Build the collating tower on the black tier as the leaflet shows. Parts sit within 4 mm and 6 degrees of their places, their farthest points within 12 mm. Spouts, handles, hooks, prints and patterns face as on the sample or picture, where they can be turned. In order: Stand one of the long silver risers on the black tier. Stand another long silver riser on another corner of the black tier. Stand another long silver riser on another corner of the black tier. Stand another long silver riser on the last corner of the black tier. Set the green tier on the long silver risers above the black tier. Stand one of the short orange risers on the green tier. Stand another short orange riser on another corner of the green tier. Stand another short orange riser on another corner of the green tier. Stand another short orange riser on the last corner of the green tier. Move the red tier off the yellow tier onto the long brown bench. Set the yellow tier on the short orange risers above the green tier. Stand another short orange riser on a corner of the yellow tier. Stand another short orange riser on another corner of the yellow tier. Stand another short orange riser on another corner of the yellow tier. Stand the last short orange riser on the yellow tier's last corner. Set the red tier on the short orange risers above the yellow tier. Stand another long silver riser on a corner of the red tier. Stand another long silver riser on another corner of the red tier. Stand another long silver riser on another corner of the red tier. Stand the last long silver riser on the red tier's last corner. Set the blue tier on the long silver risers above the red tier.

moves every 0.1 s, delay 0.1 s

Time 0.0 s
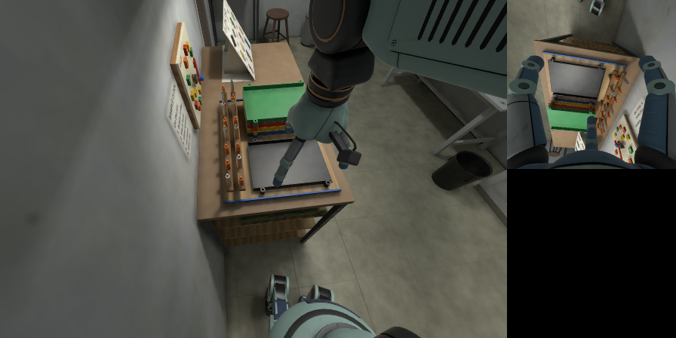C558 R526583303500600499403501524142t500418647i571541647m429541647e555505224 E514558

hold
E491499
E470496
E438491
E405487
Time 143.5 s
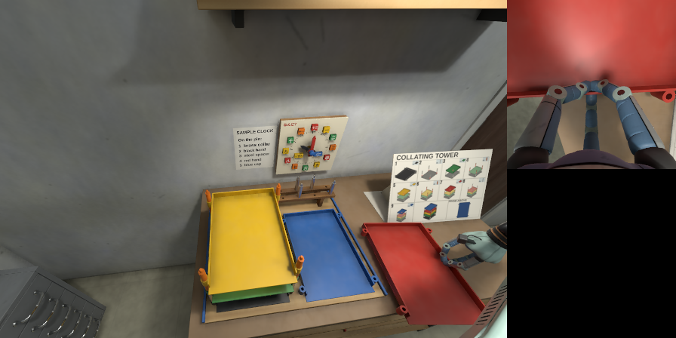C540 R662666318466594502553517583000t500493646i505501646m490506646e618563281 E492540

R500499500
hold
hold
R499497500
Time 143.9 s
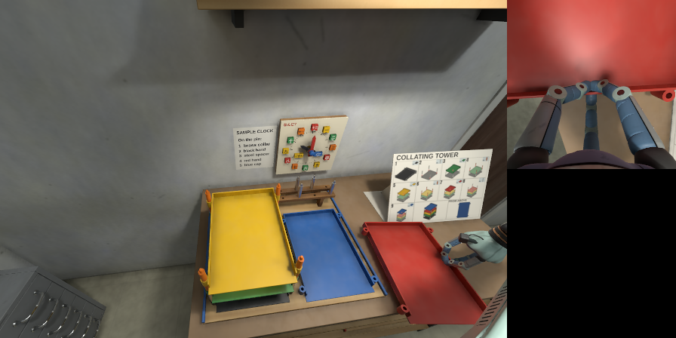C540 R662666318466594502553517583000t500493646i505501646m490506646e618563281 E492540

R497493500500500502500
R491485500
R485478501
R476470502500499502500
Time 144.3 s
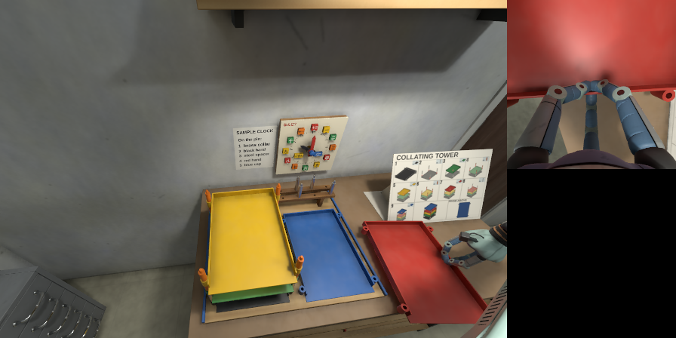C540 R660662318466594502553517583000t500493646i505501646m490506646e615558280 E492540

R469466503
R464462504500499502500
R461461504
R459460504500499502500
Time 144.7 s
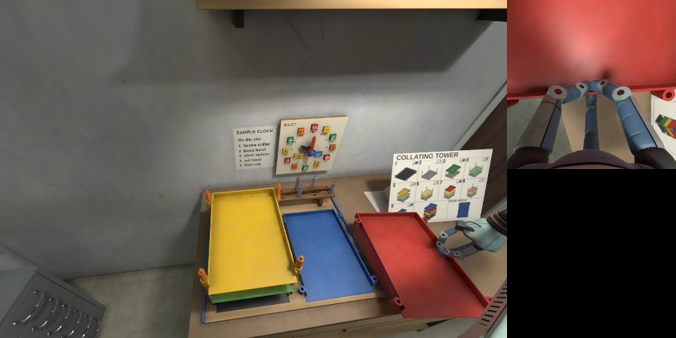C540 R646647320465594502552517584000t500493646i505501646m490506646e602543279 E492540

R458461504500498502500
R458460504
R458460504
R459462504499499502500
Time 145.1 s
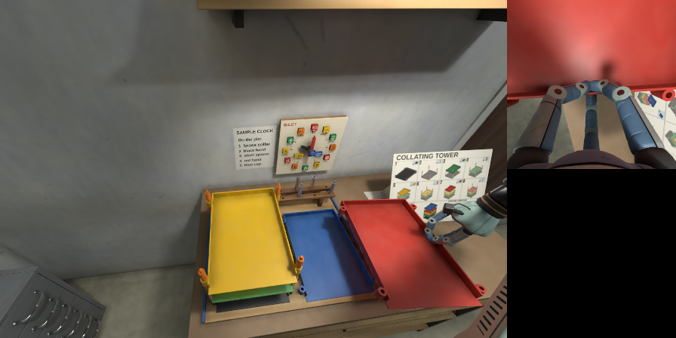C540 R628631322466594502550517585000t500493646i505501646m490506646e586530274 E492540

R458463504500498502500
R456467504
R452470504500499503500
R450475505499499503500
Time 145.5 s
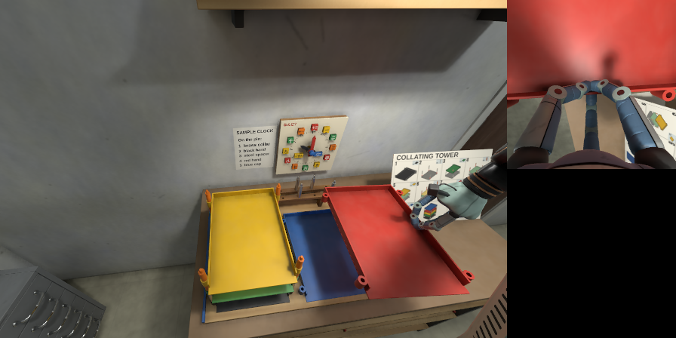C540 R609616323465594501549517586000t500493646i505501646m490506646e572522267 E492540

R448480505500498502500
R447487506500498502500
R445491506
R443495506500499503500
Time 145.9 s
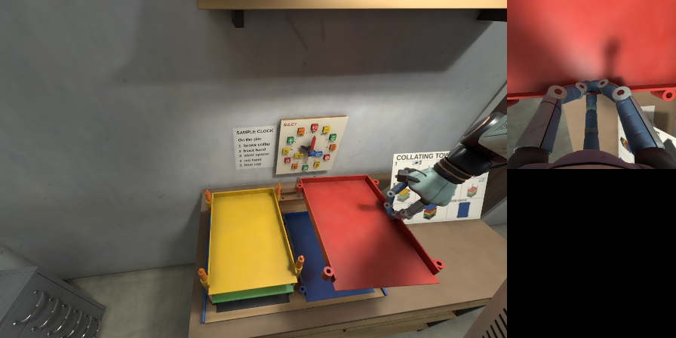C540 R587609325465594500547517587000t500493646i505501646m490506646e560517260 E492540

R443497506500498503500
R444499505
R444499506500499502500
R444499506500498502500
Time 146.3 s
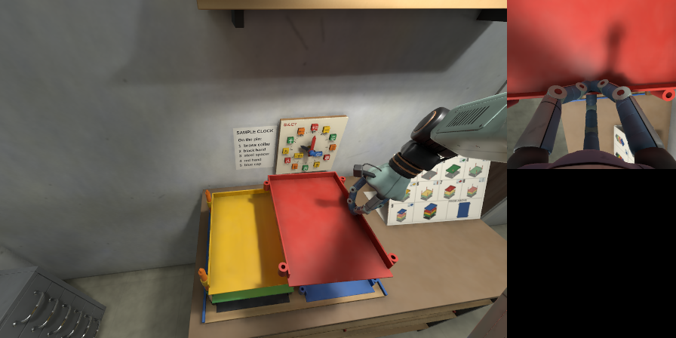C540 R563608328464593499545518588000t500493646i505501646m490506646e553515254 E492540

R443499506
R443499506501499503500
R444499506501499503500
R447500505500499503500
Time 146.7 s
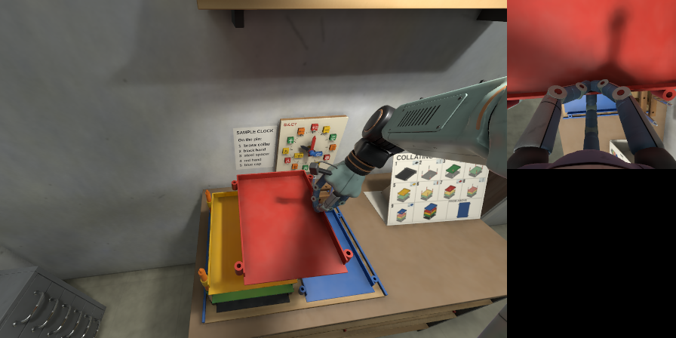C540 R538608330464593499542517589000t500493646i505501646m490506646e550514252 E492540

R452502505
R463504505500499502500
R474504504
R484503502
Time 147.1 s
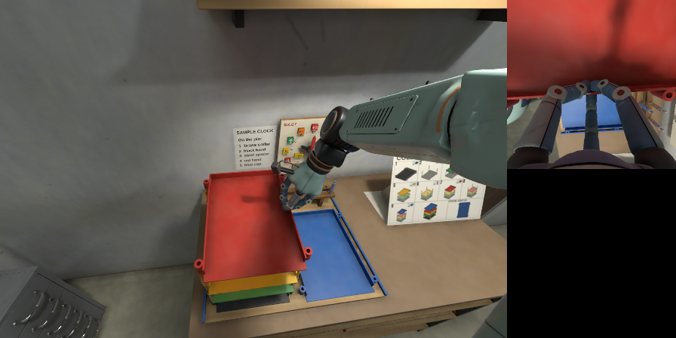C540 R520610332464593498541518589000t500493646i505501646m490506646e549515255 E492540

R491502501
R497501501
R500500500500499502500
hold
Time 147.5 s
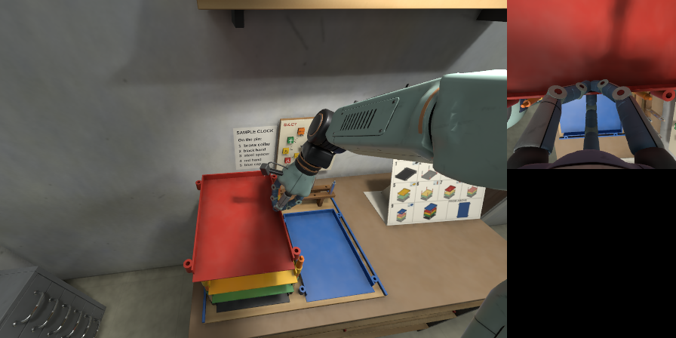C540 R517611332464593498541518590000t500493646i505501646m490506646e548515255 E492540

R500499500500500502500
hold
hold
hold
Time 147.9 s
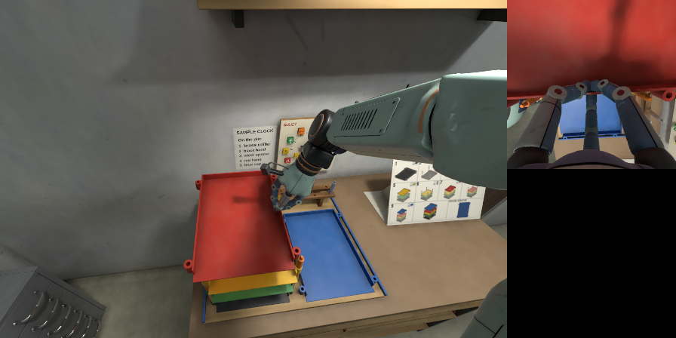C540 R517611332463593498540518590000t500493646i505501646m490506646e548515255 E492540

R502499500
R504500500
R505500501499501501500
R505500501
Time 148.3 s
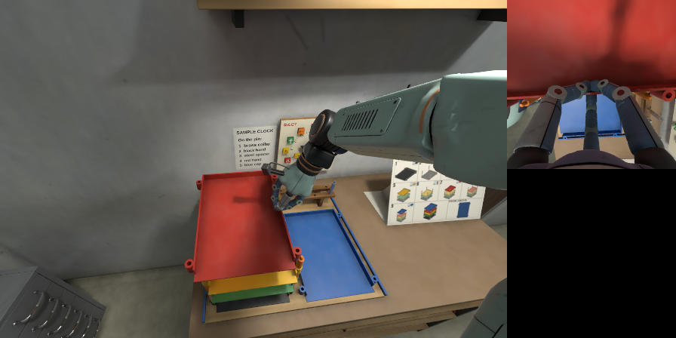C540 R518611332463593498540518590000t500493646i505501646m490506646e548515256 E492540

R505500501
R505501501
R505501501
R505500501500501501500
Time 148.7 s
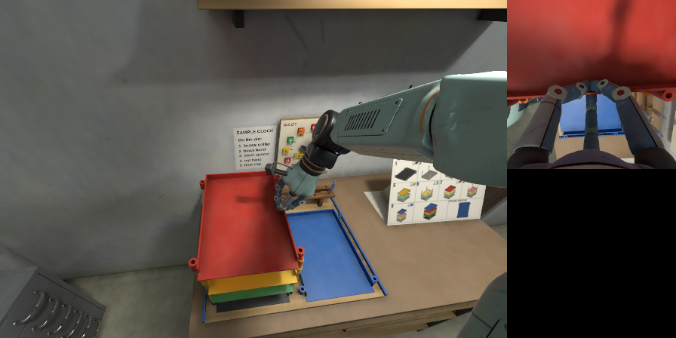C540 R520612333463593498541518589000t500493646i505501646m490506646e549516256 E492540

R504500501
R504502500
R503504500
R501504500
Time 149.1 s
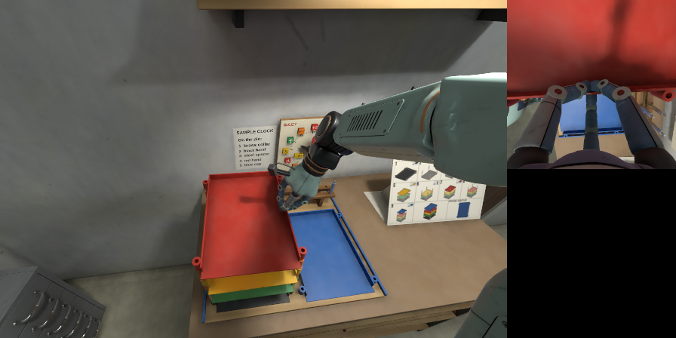C540 R522613333463593498542518589000t500493646i505501646m490506646e549516257 E492540

R500504500
R500504500
R500504500
R500504500500500500500
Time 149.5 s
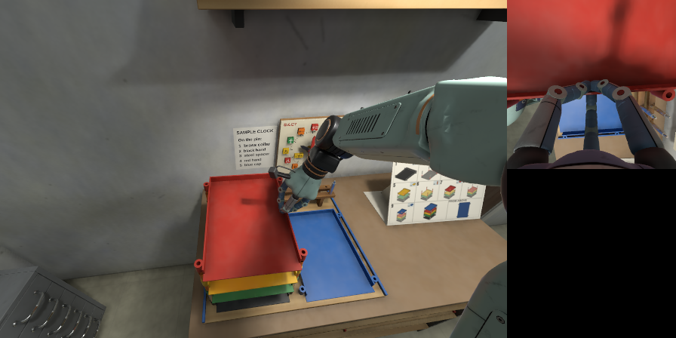C540 R522615333463593498542518589000t500493646i505501646m490506646e549516258 E492540

R499504500
R499505500500500499500
R500504500
Rm536480466
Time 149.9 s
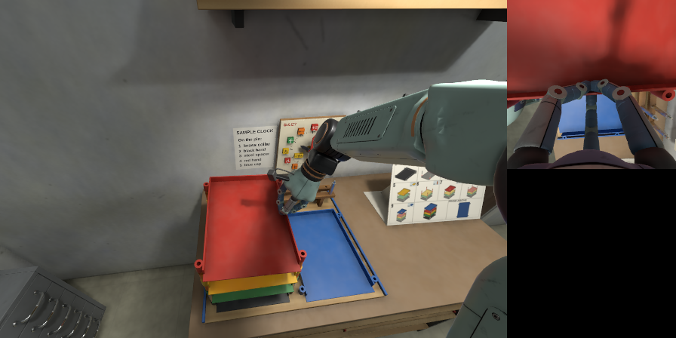C540 R521617333465594499542517589000t500493646i505501646m490505646e548516258 E492540

hold
hold
R500502502500500498500
R500502503500500496500
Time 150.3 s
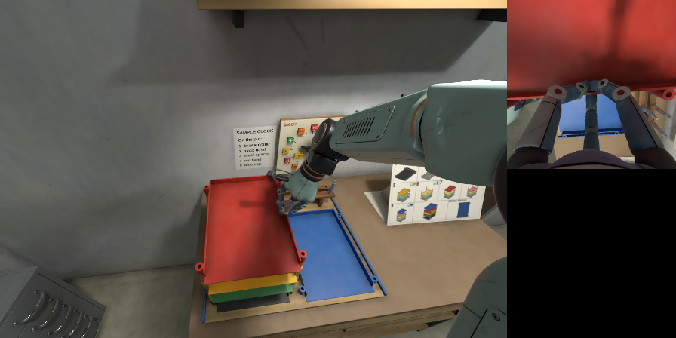C540 R522617333466594499542516589000t500493646i505501646m490505646e548516258 E492540

R498501503
R497502502
R497502500
R497502498
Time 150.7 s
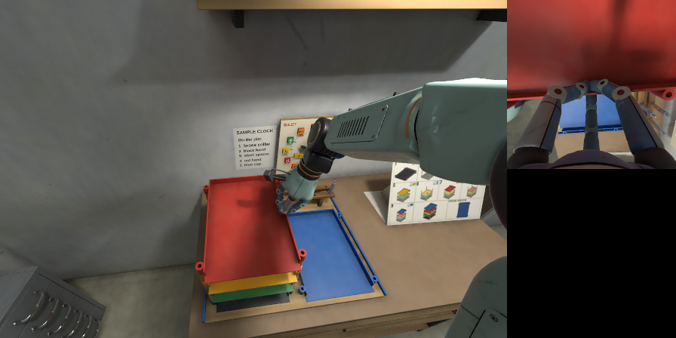C540 R521617334470595499543515589000t500493646i505501646m490505646e548516259 E492540

R498502497
R500502496
R502502497
R503502499
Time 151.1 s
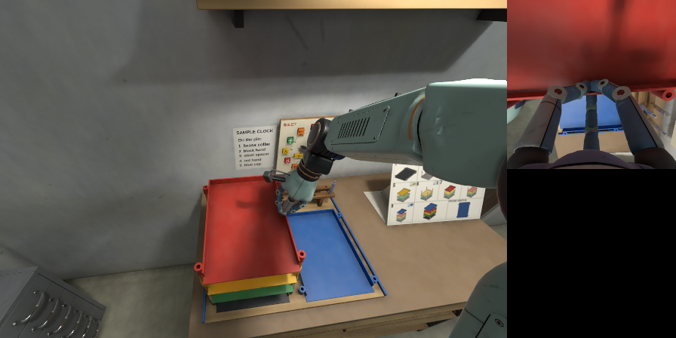C540 R521617333469595499543514589000t500493646i505501646m490506646e548516257 E492540

R504502501
R503502502500500500500
R501502503
R499502504
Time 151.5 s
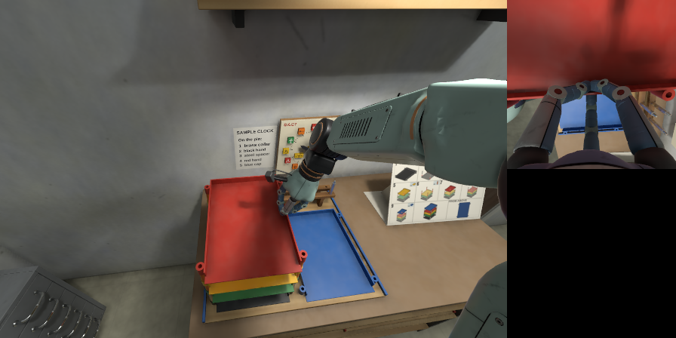C540 R522617333470595500543514589000t500493646i505501646m491505646e548516258 E492540

R499502502
R498502499
hold
hold
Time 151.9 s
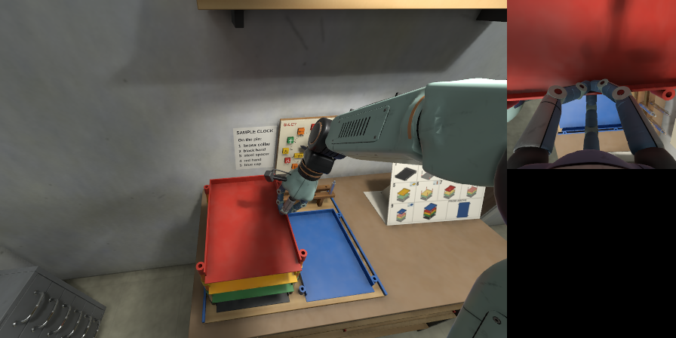C540 R521617333470595500543514589000t500493646i505501646m490505646e548516258 E492540

hold
R500499500500500501500
hold
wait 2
R500501500500500499500t500518488i476487481m524486482
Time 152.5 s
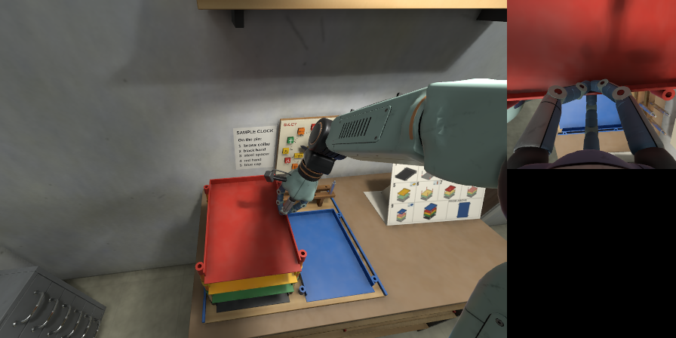C540 R521617333469595500543514589000t500493646i505501646m490505646e548516258 E492540

R499501500t500503499i495497498m505497498
R499502500t500498500i502501500m499501500
R500502500499500500500t500496500i504503500m497502500
Rt500492499i509507499m494504499
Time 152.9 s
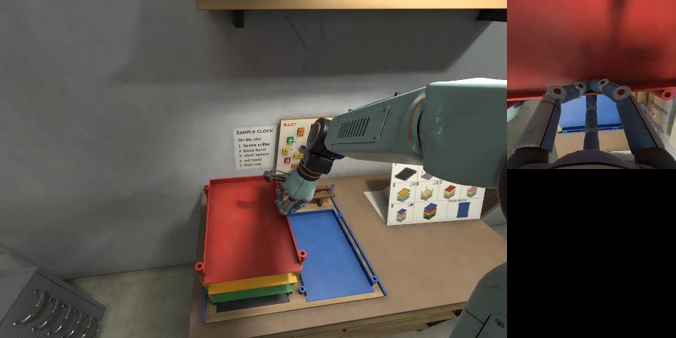C540 R521617333471596499543514589005t500490646i507502646m488507646e548516258 E492540

Rt500485500i514511500m486508500
Rt500484500i515511500m489507500
Rt500487501i509506501m496503501
Rt500497501i503502501
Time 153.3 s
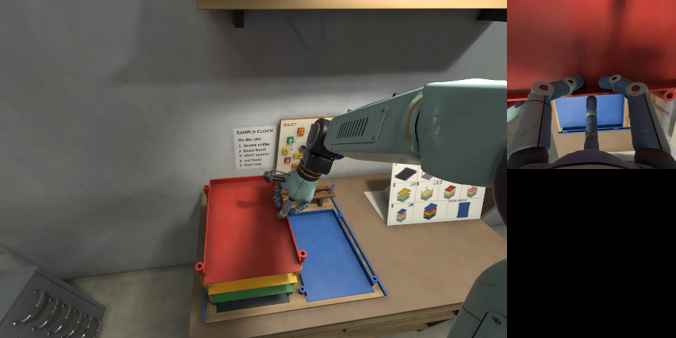C540 R521617333471596499543514589036t500473646i522512646m477513646e548516258 E492540

Rt500502500m502499500
Rt500504500i499499500m501499500
hold
hold
hold
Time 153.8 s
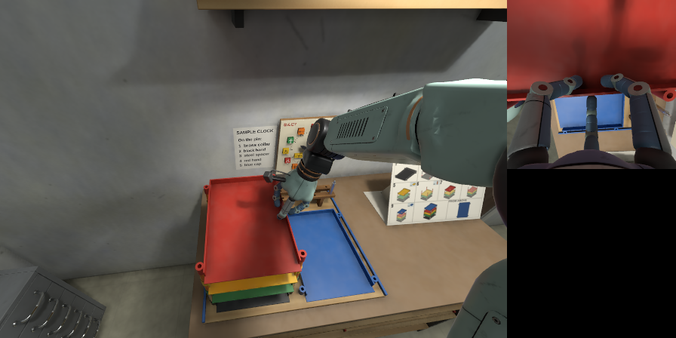C540 R521617333471596499543514589032t500476646i521512647m479512647e548516258 E492540

hold
R500499500
R500495500
R500486500
R501477503
R506472511500498498500
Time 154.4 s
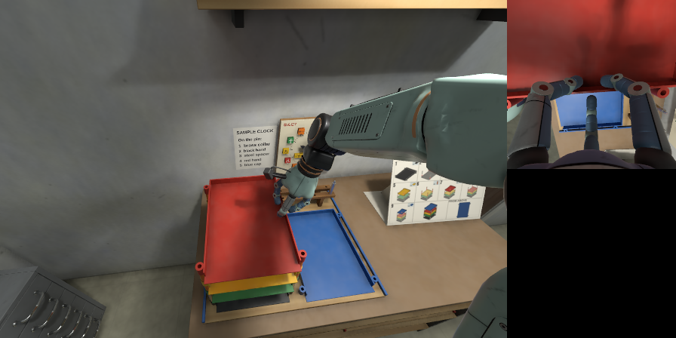C540 R522612334471596499543514589032t500476646i521512647m479512647e548515256 E492540

R512478522501497496500
R516501532501496494500
R519518539501495493500
R521526542501494493500
